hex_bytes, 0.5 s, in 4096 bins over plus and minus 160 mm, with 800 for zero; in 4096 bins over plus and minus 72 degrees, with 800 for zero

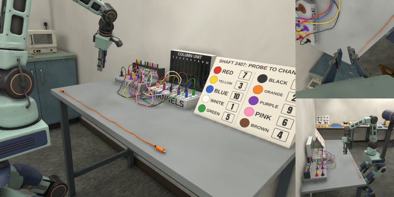R -235 221 1141, -21 90 38, -19 34 -92, 24. Base. Camera 402, 1 33 95, 100 -3 0

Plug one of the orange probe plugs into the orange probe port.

398914A3A846640AD7D3D800800800
